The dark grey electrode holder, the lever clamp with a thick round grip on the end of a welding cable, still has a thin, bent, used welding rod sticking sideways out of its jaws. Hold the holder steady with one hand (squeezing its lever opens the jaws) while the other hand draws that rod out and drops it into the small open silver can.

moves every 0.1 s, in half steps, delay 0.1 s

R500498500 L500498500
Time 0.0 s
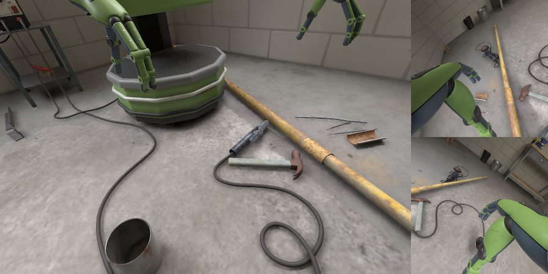C538 R459531345500600500567500426118t515472641i523610644m506610644e414388388 L586538410500600500433500574118t515527641i523390644m506390644e541402471

R500502500 L500504500
R500516500e502520499 L500516500e500520500
R500534503e502538499 L500534503e502538499
R500554503e503554498 L500552503e502556499
R500564503e505564494 L501564502e505566497
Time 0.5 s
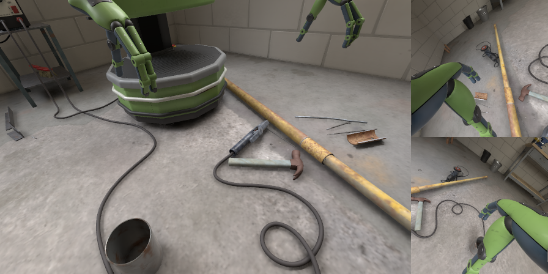C538 R459534345500600500567500426118t515472641i523610644m506610644e415391388 L586541410500600500433500574118t515527641i523390644m506390644e541404471

R501560502e504562495 L500562500e503564498
R500558500e502560496 L500560500e503562498
R500550500e500556500 L500552500e500556500
R498548501e498554501 L501550502e500554500
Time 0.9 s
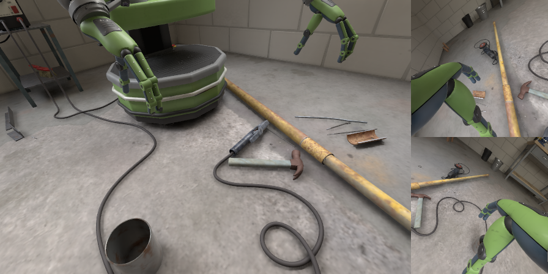C538 R459544345500600500567500426118t515472641i523610644m506610644e415401388 L586551410500600500433500574118t515527641i523390644m506390644e542414471

R500538503e497546507 L501538502e497546502
R501522502e497530507 L500522503
hold
R500500500
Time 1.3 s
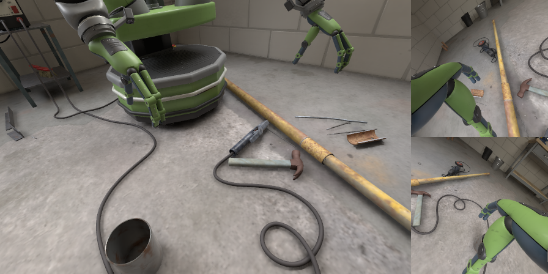C538 R459552345500600500567500426118t515472641i523610644m506610644e415408388 L586559410500600500433500574118t515527641i523390644m506390644e541422471

L500500500
hold
hold
hold
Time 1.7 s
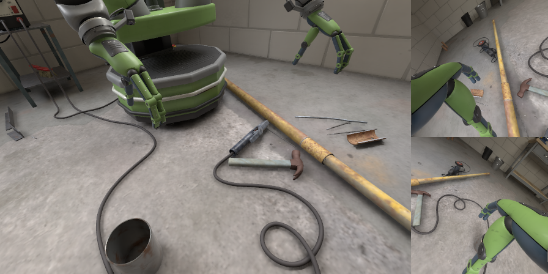C538 R459552345500600500567500426118t515472641i523610644m506610644e414409389 L586559410500600500433500574118t515527641i523390644m506390644e541422471

R510504508500510500500t500505502i500495500m500494500 L497504502499504498500t500495502i500505500m500506500
R520512515502522499500t500511502i500489500m500489500 L494508502500510497500t500490502i500511500m500511500
R538524527503542500500t500511502i500488500m500488500 L490518502501520494500t500489502i500512500m500512500
R550536536503558500500t500506501i500497500m500498500 L484526501501528492500t500491503i500512500m500512500
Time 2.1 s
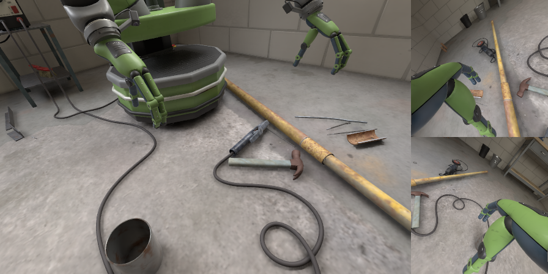C538 R461553346501600501562500422107t515480643i523602644m506602644e418409389 L585560410501600500435500576107t515520643i523398644m506398644e542423472

R560544543504572502500t500514503i499490501m500495500 L478536503500536490500t500490500i500512500m500512500
R563548548504582502500t500502500i500499500m500499500 L475542503501542487500i500512500m500512500
R567548551504584502500t500510502i500492500m500494500 L472548505500546486500t500495498i500512500m500512500
R569548549504584502500t500493498i501502499m500499500 L472550505501548484500t500495500i500512500m500512500
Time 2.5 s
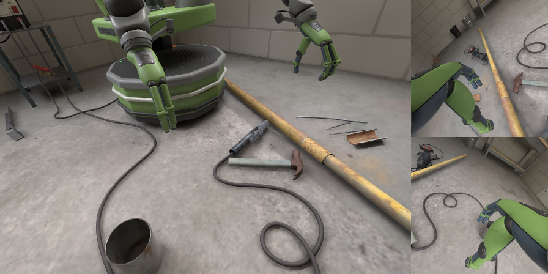C538 R471561353501600504526504404092t515490645i523595644m506597644e442412393 L582566410507600501452503588080t515509644i523413644m506413644e547426473

R562544547504574502500t500500499i500497500m500498500 L473546504501546487500t500493499i500512500m500512500
R555540540503566500500t500496497i500503500m500501500e658554599 L478538503500540490500t500490500i500512500m500512500
R547534535503558500500t500499498 L481534504500536490500t500493501i500512500m500512500
R543530531502552499500t500498500e620554601 L481530504501532492500t500491501i500512500m500512500
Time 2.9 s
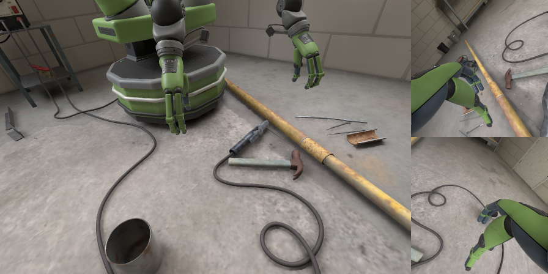C538 R480568360503600506484507401094t515486643i523594644m506596644e469419407 L579573410515599499476505597059t515502645i523429644m506428644e553432474

R542528529502546499500t500500501e581546570 L482528503501530492500t500490501i500505500m500505500
R540526526500544497500t500499500e535532522 L483526504500526493500t500489501i500504500m500504500
R537526528502542499500e503524483 L485526503500526493500t500488501
R539532531503550498500e488526459 L482530503500530490500t500488501
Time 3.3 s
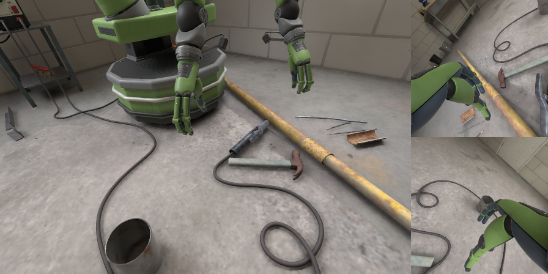C538 R488573365506600506459508409096t515485644i523596644m506596644e484426419 L576578411519598496493505600038t515490646i523437644m506437644e557436475

R550542540505564497500e488540452 L478538503501538487500t500497500i500503499m500502499
R559550549505576494500e496556452 L472548505502546486500t500488501i499509497m500505498
R565556554507584493500e503566459 L470554506502552486500t500497500i500499500m501500500
R566558556506586491500t500500498 L471554508501554484500t500493501i500502500m500501500
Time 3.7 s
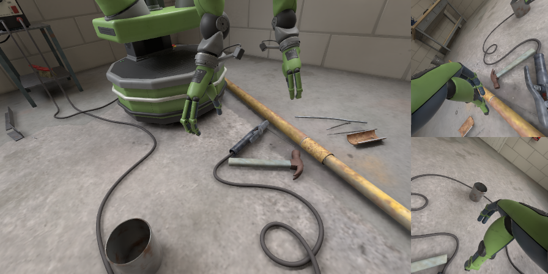C538 R496580371510599505430511430096t515485644i523596644m506596644e483432413 L573585411525597493515504599021t515479647i523444642m506441643e559442475

R569558557505586489500 L470554506501554484500t500502499i501495502m500497501
R569560557504586488500 L470552506501554484500
R571560555504586488500 L470552506501552484500
R568562555502586486500e494586463 L471554508501552484500i500499500
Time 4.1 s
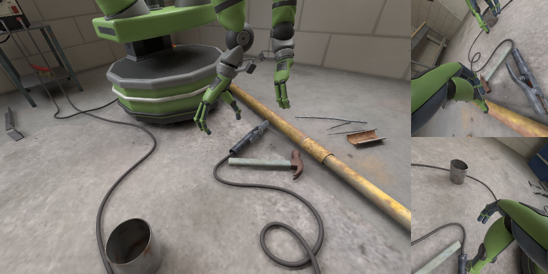C538 R508590380518598500406517472096t515485643i523596644m506596644e485444409 L568594412530594485545500589025t515479647i523439644m506439643e562450475

R569562557502584486500e481592452 L471554508501552484500
R568562555501584484500e471598445 L471554508501552484500
R571560555501584484500e473598455 L473550507501550484500
R568558552501582484500e480594468 L476546507502546486500
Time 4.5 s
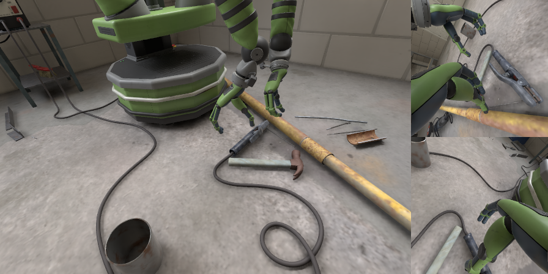C538 R520600389523597491405524519096t515485643i523596644m506596644e484458402 L564603412533592477569494572025t515479647i523439644m506438643e564459474

R564556550501578484500e489586484 L479540505502540489500
R554548543501568487500e490574490 L485530503501532492500
R543538533500552490500e491558494 L488524504501524494500
R529522521500534493500 L492512503501516494500
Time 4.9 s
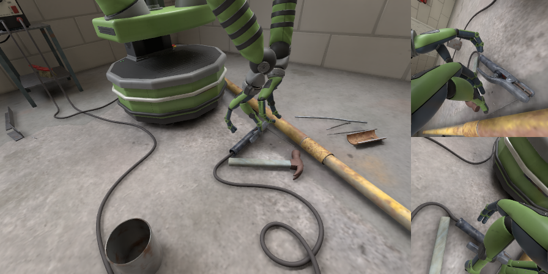C538 R530609397524595481424531557096t515485643i523596644m506596644e481472399 L560609413533590470583488555025t515479647i523439644m506438643e564465473

R515510511 L495506503500508497500
hold
hold
hold
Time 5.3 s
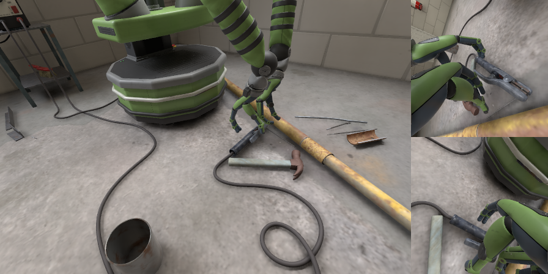C538 R533612399524595478431532565096t515485643i523596644m506596644e481477398 L560611413532589469585487551025t515479647i523439644m506438643e564467473

hold
hold
hold
R500496500 L500496500
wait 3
R500512500
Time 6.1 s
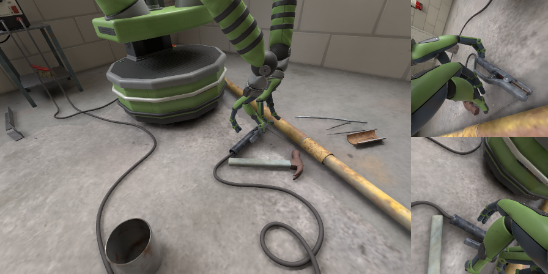C538 R533611399524595478431533565096t515485643i523596644m506596644e481477398 L560610413532589469585487551025t515479647i523439644m506438643e564467473

R500528500
R498548501
R500558500
R500556503
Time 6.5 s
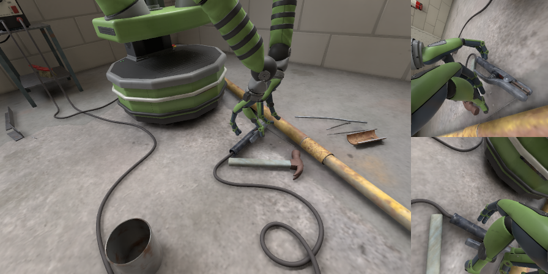C538 R533616399524595478431532565096t515485643i523596644m506596644e481480399 L560610413532589469585487551025t515479647i523439644m506438643e564467473

R500548500
R500536500
R500528500t500500502i500498500m500497500
R498520501t500505502i500492500m500492500
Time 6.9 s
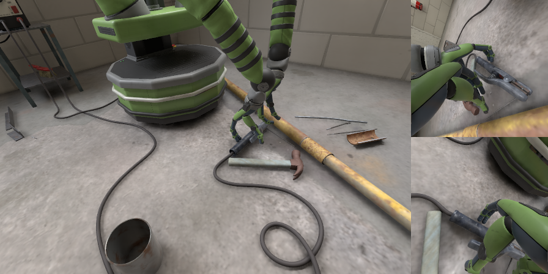C538 R533624399524595478431532565096t515485643i523596644m506596644e481489401 L560610413532589469585487551025t515479647i523439644m506438643e564467473

R498512501t500512501i500489500m500488500
R500506500i500490500m500495500
R500504500i500495500m500495500
Rt500504498i500502500m500501500
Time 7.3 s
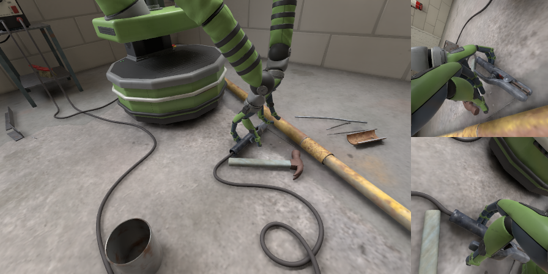C538 R533627399524595478431532565079t514493647i523586644m506587644e481492402 L560610413532589469585487551025t515479647i523439644m506438643e564467473

Rt501503502i500497500m500499500
Rt501507505i499491499m500496499
Rt501512506i499487499m500493499
R497500502495500493500t501512503i499489499m500494499
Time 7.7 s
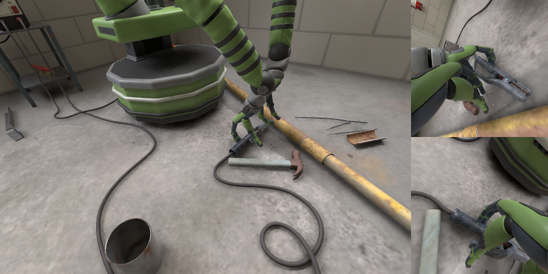C538 R533627399524595478431532565080t515491646i523586644m506587644e481492402 L560610413532589469585487551025t515479647i523439644m506438643e564467473

R493496505489500488500t500511502m500495499
R491492509481500479500t500509501i500490499m500495499
R490492510474500474500
R488490514472500471500t501511502m500496499 L498498501
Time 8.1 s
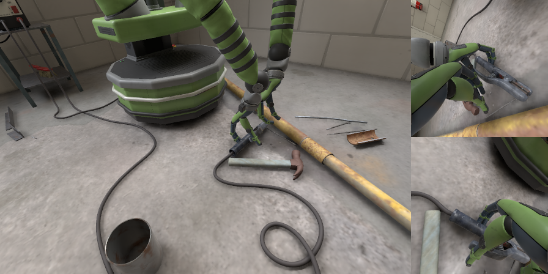C538 R532626399531591472434542562078t514492646i523585644m506585643e482488401 L560610413532589469585487551025t515479647i523439644m506438643e564467473

R486490512472500471500
R486490512472500471500
R486492512473500472500
R486492512477500474500
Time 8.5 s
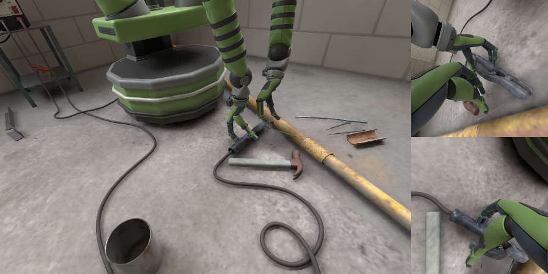C538 R531624401545579459442561554079t514491646i523585644m506586643e490476409 L560610413532589469585487551025t515479647i523439644m506438643e564467473

R490492507481500479500
R495494503487500485500
hold
L500498500
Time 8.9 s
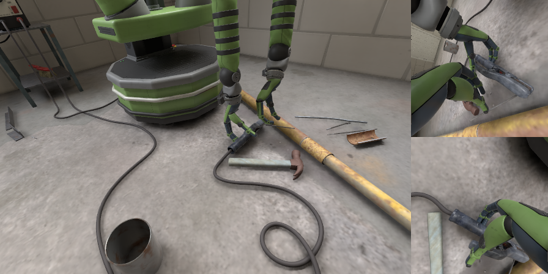C538 R530623402553570452449571548079t514492646i524585644m506586643e502472433 L560610413532589469585487551025t515479647i523439644m506438643e564467473

R502500499
hold
hold
L507512500503498500500
L516526501503496500500
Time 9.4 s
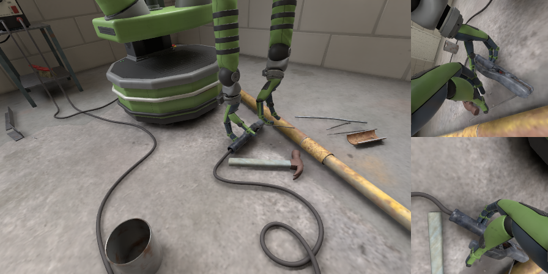C538 R530622402553570452449572548079t514492646i524586644m506586643e503473436 L560610413532589469585487551025t515479647i523439644m506438643e564467473

L523538501504496502500
L527538500503496500500t500497500i500503500m500502500
L526534499t500495500i500505500m500505500
L523528498500498500500i500505500
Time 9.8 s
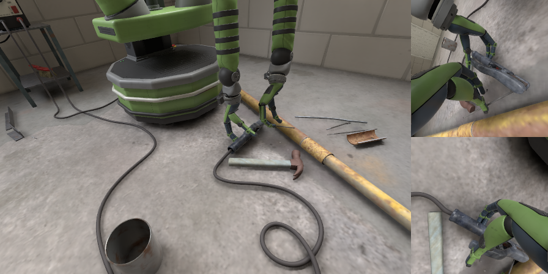C538 R530622402553570452449572548079t514492646i524586644m506586643e503473436 L563616413532590471584487552024t515478647i523439644m506439643e564472473

L516518501t500499500i500501500m500499500
Lt500495500i499503499m500501500
Lt500499500i500501500m500502500
Lt500498500i500502499m500502500
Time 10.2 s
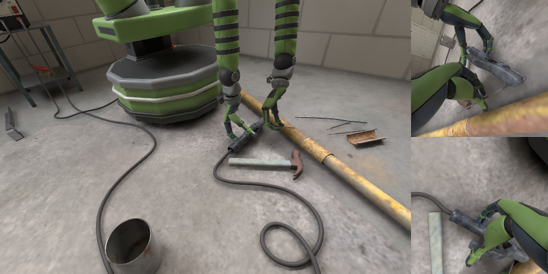C538 R530622402553570452449572548079t514492646i524586644m506586643e503473436 L566620413532590471584487553017t515474647i523443644m506441644e564476474

Lt500499499i500501500m500502500
Rt502512502 Lt500496499i500504500m500505500
Lt500495499
Lt499495499i500504500m500505500
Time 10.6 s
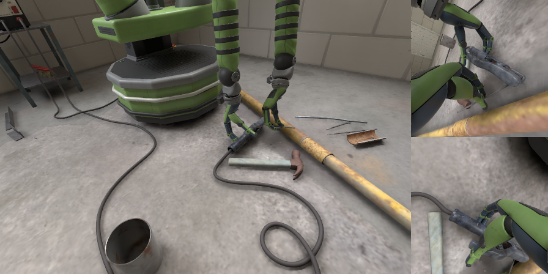C538 R530622402553570452449572548079t515492646i524586644m506586643e503473436 L566620413532590471584487553009t516470646i523446643m506445644e564476474

Lt499500500i500505500m500505500
Lt500499500i500501500m500501500
Lt500495500i499502499m500501499
Lt501490500i499503498
Lt501489500i499504498m500502499
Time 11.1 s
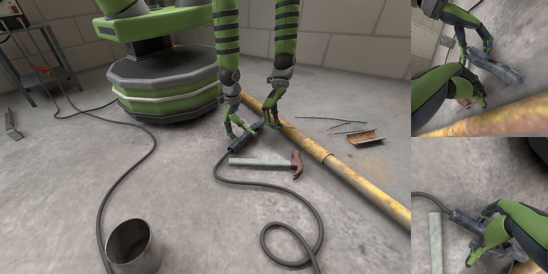C538 R530622402553570452449572548081t515491645i524587644m506587643e503473435 L566620413532590471584487553002t515466646i523449644m506449644e564476474

Lt501491499m500503498
Li499505498
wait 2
R500502500t501518504i498486498m500493499
R498502501t501530505i498478496m500489498
R497504502t501536504i498474495m500487497
R495506503m500486497
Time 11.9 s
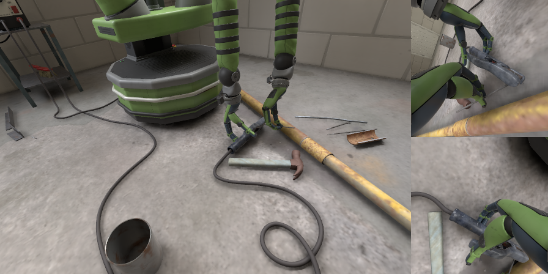C538 R530622402553570452449572548075t515496648i523586644m506586644e503473436 L566620413532590471584487553001t515466646i523450644m506449643e564476474

R495506503i498474495m500486497
R497506502t500526502i498475495
R497506502
L500498500
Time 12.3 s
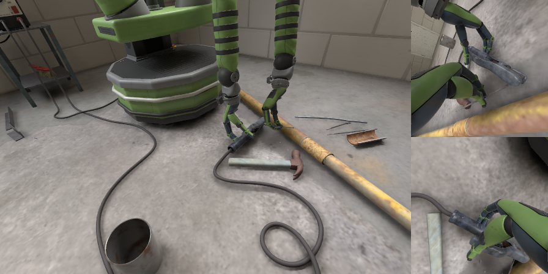C538 R529623402553570452450572548066t515502648i523583644m506583644e503473436 L566620413532590471584487553001t515465646i523449644m506449643e564476474

hold
hold
L507502493
L515506487
L523508481
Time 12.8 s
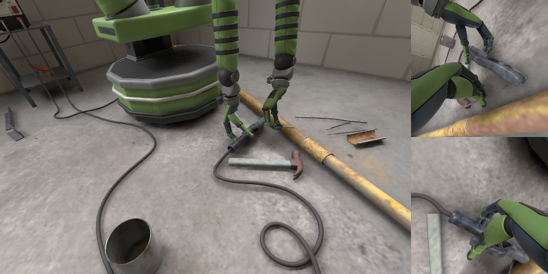C538 R529623402553570452450572548065t515503649i523582644m506583644e503473436 L566620412532590471584487553001t515465646i523449644m506449643e564476474

L526504477499500498500
L523492474491500494500
L518478473480500489500
L514470478476500487500
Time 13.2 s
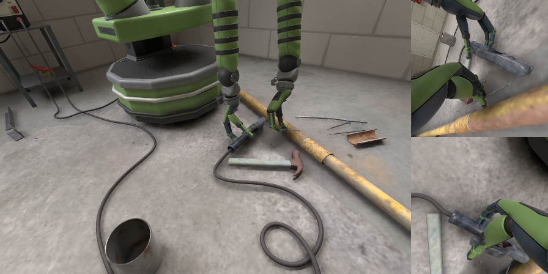C538 R529623402553570452449572548065t515503649i523582644m506583644e503473436 L570620409534589469584487553001t515465646i523449644m506449643e563479473

L510468483476500487500
L505474489483500490500
hold
L500494497
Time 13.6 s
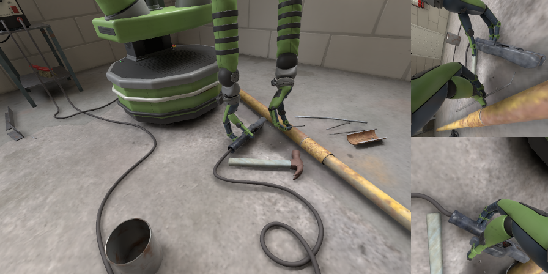C538 R529623402553570452450572548065t515503649i523582644m506583644e503473436 L572616405539582459583488555001t515465646i523449644m506449643e567478477

Rt499523502
hold
hold
hold
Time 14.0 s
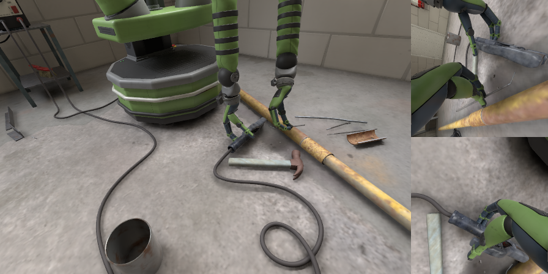C538 R529623402553570452449572548065t514502649i523582644m506583644e503473436 L572615405540582458583488555001t515465646i523449644m506449643e568478477

R500506500502500503500 L498488501497500500500
R503506498507500510500t501518502i499483497m500492498 L498480501
R508508494514500517500t500506501i500495499m500498499e433514356 L498472501496500498500
R510506490519500521500t500501500i500501500m500501500e412528344 L498470501495500496500
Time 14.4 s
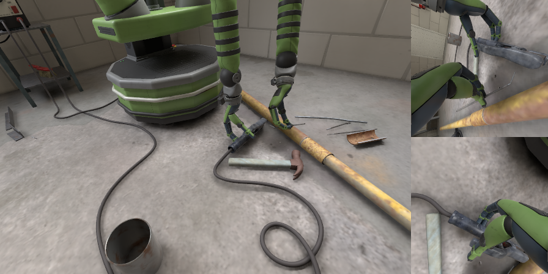C538 R530624402551573454447568550068t514499648i523582644m506582644e501473430 L572614405540581457583488555001t515465646i523449644m506449643e568477478

R512504486523500526500t500503498i500501500m500502499e406548359 L498468501495500496500
R512504486526500526500t501507500i499499500m500501499 L498466501495500496500
R512506486527500528500t502509502i499499500m500500499 L498468501493500497500
R512508486528500526500t502503502i499503499m500503499 L498468501493500497500t502492500
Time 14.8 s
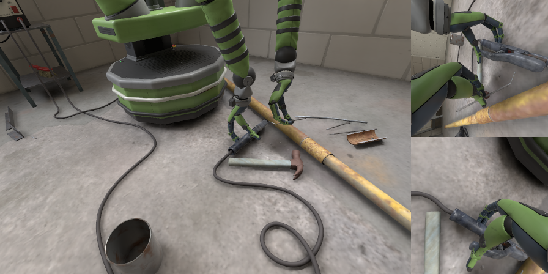C538 R532625400539585464438553558087t512486643i523588644m507589644e487478406 L572608405542579455582488556001t515465646i523449644m506449643e568472478

R511506488524500524500t502495501i500512500m499511500 L500468500493500497500
R508504490521500519500t502490498i500514499m499513499 L500466500495500496500
R502502496515500514500t502485495i500514499m500509500 L498468501495500496500
R498500501t501493498i500511499 L498466501495500496500
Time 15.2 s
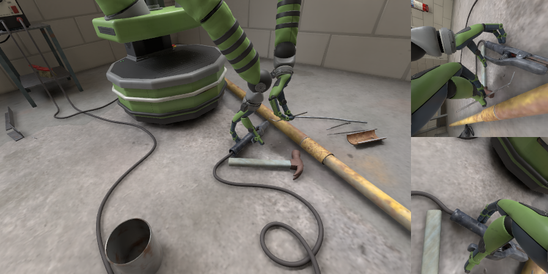C538 R533626399526594476432535564103t515481643i523597644m506600643e481489400 L572603405543577453582489556001t516465646i523449644m506449643e568468478

R496484505t500499500 L498466501493500497500
R493464507t500505502i500501500m500499500 L498468501493500497500
R491430509t500518501i500489500m500492500 L497468500493500497500
R488400511t500521502i500487501m500488501 L497468500495500496500
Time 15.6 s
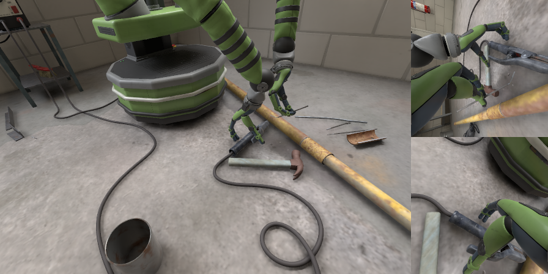C538 R532623400524595478431532565108t515479643i523604643m506601643e480490400 L572598405544574450582489556001t516465646i523449644m506449643e568463478

R482378503504504495500t500515500i500487500m500488500 L496468498495500496500
R474372491509508491500t500505500i500487500m500488500 L496466498495500496500
R465382468517514486500i500488500m500488500 L496466498493500497500
R461398452523518481500i500488500m500488500e393430421 L494468499493500497500
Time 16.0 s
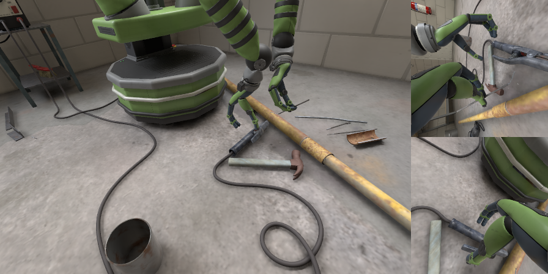C538 R529604400526594480434533567076t515494648i523585644m506585644e476472393 L572593404546572448582489557001t516465646i523449644m506449643e568459478

R458418434527522476500t500505498i500488500m500488500e374458418 L493468497493500497500
R457434425530524474500t500506500i500488500m500488500e358486419 L491468494493500497500
R455444419530526474500t500510501i500488500m500488500e342520421 L488470494493502497500
R455448419532526473500t500512501i500489500m500493500e334536431 L487472492492502499500
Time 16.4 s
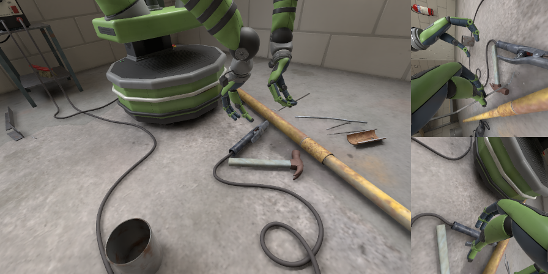C538 R523590390537593490447529579054t515501645i523570644m506570644e457462380 L571588404547569445582490557001t516465646i523449644m506449643e567455478

R455448419531528471500t499512501i500495500m500495500e329556441 L486472490492502499500
R455450419531528471500t499512501i500497500m500496500e332568456 L484474487492500499500e497492500
R454450417531528471500t500505501i500496499m500496499e343574471 L472470478488502501500e491488494
R455452419531526471500t500501500i500499500m500499500e356580486 L457466467487502502500e488494489
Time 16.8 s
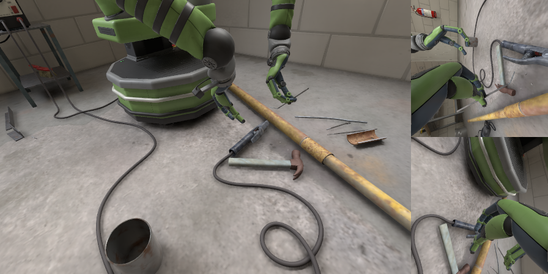C538 R517582377550587500464521591031t515516647i523562644m506562644e430469369 L568583402547566442582492557001t516465646i523449644m506449643e567452478

R455450419531526471500t500503500e367588498 L437468452485504506500e482502481
R455452422531528471500t500511500i499495498m500497499e381588508 L421474436481504508500
R455452419531528471500t500500499i500501500m499500500e397588516 L411484428481506511500
R455452422531528471500t500500499m500501500e411592523 L404490423481506511500
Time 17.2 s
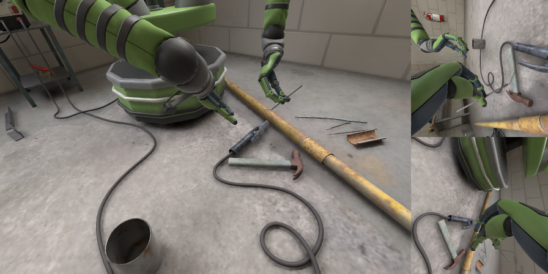C538 R510573364563577506481508598021t515523647i522558642m506560643e407482367 L558578393543562435583500556001t516465646i523449644m506449643e564452476

R456452423531528471500t500497500m500502501e426600530 L404492423482506513500t500493499m499502499
R456454423531528471500i500501501e439600535 L403494421482506513500
R457454425531528471500e455588534 L404494423482506513500
R458454427529526472500e470580533 L403492421482508513500
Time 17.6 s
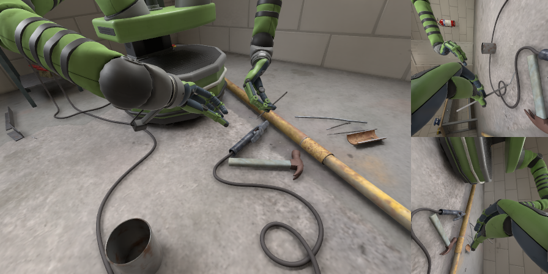C538 R504565351576565508497492600026t515521647i523562644m506562644e393497372 L542577379537558428584511552001t515465646i523449644m506448644e559458470

R464460435526524474500e482564527 L403492421482508513500
R469466446522520479500e491550521 L403492421482508513500
R481478467514514485500e498536514 L403494421482506513500
R490488482 L402494422482506513500
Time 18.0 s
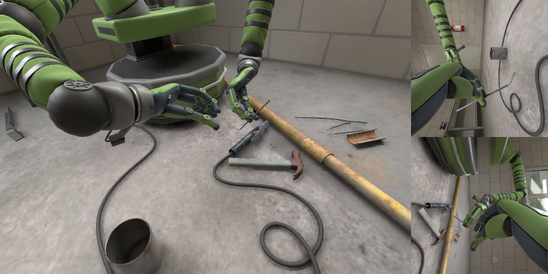C538 R498558340584553506508477597027t515520647i523562644m506562644e389508376 L526576365530553421585522547001t515465646i523449644m505448644e553466464

L404494423482506513500
L404494423482506513500
L408494425482506513500
L412494430482506510500
